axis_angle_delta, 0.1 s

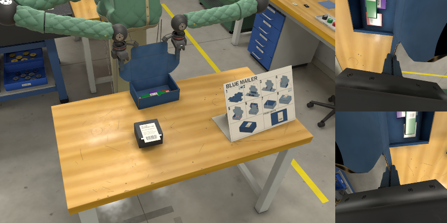R 505 -220 192, 0 0 -100, 99 13 0, 2. L 503 107 191, 1 0 -100, -99 12 -1, 2. Base. Camera 1864 -551 1177, -67 30 -68, 38 92 4

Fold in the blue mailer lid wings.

right position: 1.0 0.2 0.0; rotation: -0.01 0.07 1.00 10.0; gripper: 0.0
left position: 1.0 -0.2 0.0; rotation: 0.00 0.01 -1.00 10.0; gripper: 0.0
base: 0.0 0.0 0.0
